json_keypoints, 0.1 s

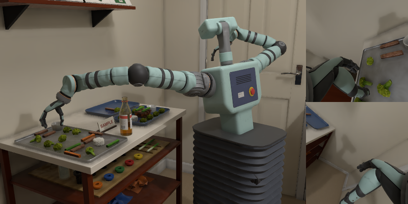R 354 -340 277, 0 0 -100, 100 0 0, 81, tips 13 -10 103, 18 89 104, 3 90 105. L 410 784 94, 0 -1 -100, -44 -90 1, 53, tips 13 -7 105, 20 -72 105, 6 -73 105. Base. Camera -819 1306 508, 72 -65 -25, -67 -74 -2
{"right": {"points": [354.6, -339.5, 397.1, 304.1, -339.5, 277.2, 404.7, -339.5, 277.0], "thumb": [12.6, -10.3, 103.3], "index": [17.8, 89.0, 104.3], "middle": [3.4, 89.6, 105.3]}, "left": {"points": [409.8, 785.1, 214.4, 393.9, 751.2, 94.7, 426.2, 816.6, 94.1], "thumb": [12.6, -6.8, 104.5], "index": [20.1, -72.0, 105.2], "middle": [5.6, -72.7, 105.1]}, "base": [0.0, 0.0, 0.000]}

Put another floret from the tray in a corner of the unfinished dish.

{"right": {"points": [354.5, -339.4, 397.1, 304.0, -339.4, 277.2, 404.6, -339.4, 277.1]}, "left": {"points": [388.9, 820.9, 210.5, 374.2, 787.3, 90.5, 404.5, 853.8, 90.4], "thumb": [12.6, -6.5, 104.5], "index": [19.5, -72.0, 105.2], "middle": [5.6, -72.5, 105.1]}, "base": [0.1, -0.1, 0.000]}
